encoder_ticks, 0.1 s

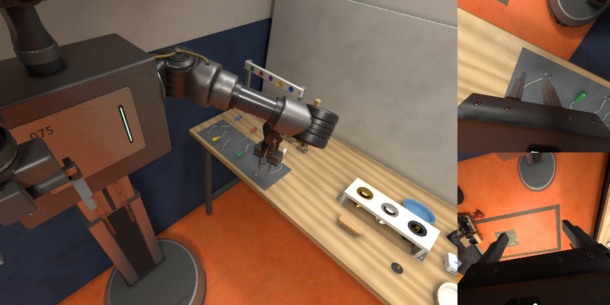R joints 136 23 -78 136 -74 49 -144, 293 -121 558, 0 0 -100, 0 100 0, 110. L joints 77 28 133 111 59 -23 -127, 201 558 76, 0 0 -100, -99 -16 0, 33. Torso joints 938. Base. Camera 585 -63 883, -49 50 -71, 69 72 3
3592,2306,1165,3592,1211,2611,405,110,2921,2368,3557,3308,2722,1787,598,33,938,0,0,2048

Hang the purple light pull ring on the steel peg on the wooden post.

3590,2307,1163,3594,1211,2608,406,110,2826,2440,3578,3214,2759,1779,751,33,940,0,0,2048
